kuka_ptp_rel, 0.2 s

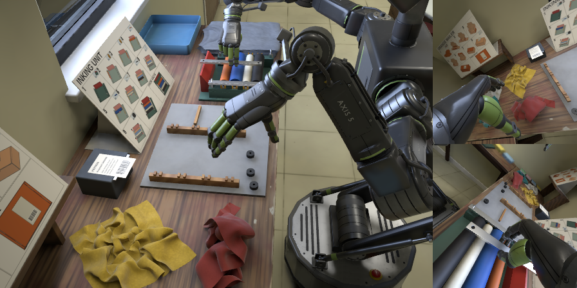R joints 98 51 -90 82 126 -77 -61, 501 -214 116, 3 0 -100, -1 100 0, 13, tips 15 33 124, 23 60 125, 6 61 125, -10 42 57, -22 41 52. L joints 126 75 -75 97 83 -107 31, 400 447 330, 1 0 -100, -97 -25 -1, 96, tips 15 12 123, 21 -106 124, 4 -106 125, -13 -107 122, -28 -104 102. Torso joints 285. Base. Camera 347 999 829, 14 -72 -67, -99 -15 -5

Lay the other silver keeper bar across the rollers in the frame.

R: PTP_REL {A1 1.46, A2 5.23, A3 -1.34, A4 -0.09, A5 1.61, A6 -2.89, A7 -4.45}
R: GRIP(0.2)
L: PTP_REL {A1 0.37, A2 -0.52, A3 0.13, A4 -0.69, A5 -0.05, A6 -0.46, A7 -0.23}
SET_torso({t1 -3.9})
